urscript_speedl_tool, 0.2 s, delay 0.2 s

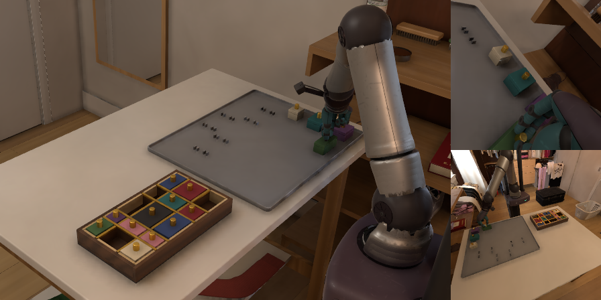R 342 826 1438, 0 100 0, 28 0 96, 6, tips 15 35 125, 24 56 126, 6 57 125, -10 40 66, -21 39 60. Base. Camera 880, 3 53 85, 100 -6 0

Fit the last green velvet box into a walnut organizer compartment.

speedl(in_tool([0.003, -0.005, -0.106, 0.00, 0.00, 0.00]), a=5)
rq_move(255)
set_thumb([0.000, -0.009, 0.005])
set_index([0.000, 0.000, 0.000])
set_middle([0.000, 0.000, 0.000])
set_ring([0.000, 0.002, -0.009])
set_little([0.000, 0.000, -0.007])
set_base([0.000, 0.000, 0.00])
